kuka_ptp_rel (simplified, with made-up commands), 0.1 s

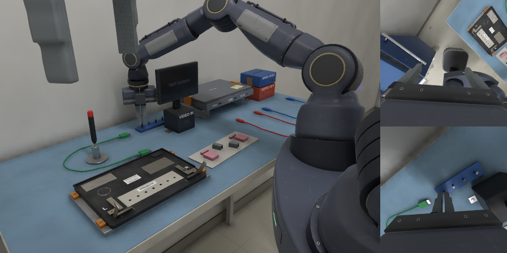R joints 24 59 12 54 -32 64 -121, 607 -398 37, 1 0 -100, -90 -44 -1, 5. L joints -8 0 5 89 -20 95 12, 366 255 391, 0 0 -100, 0 -100 0, 110. Torso joints 570. Base. Camera 230 501 435, 20 -89 -40, -98 -21 -2

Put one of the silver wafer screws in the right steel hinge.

R: PTP_REL {A1 -0.33, A2 -1.06, A3 0.17, A4 -0.04, A5 0.23, A6 1.16, A7 -0.06}
R: GRIP(0.0)
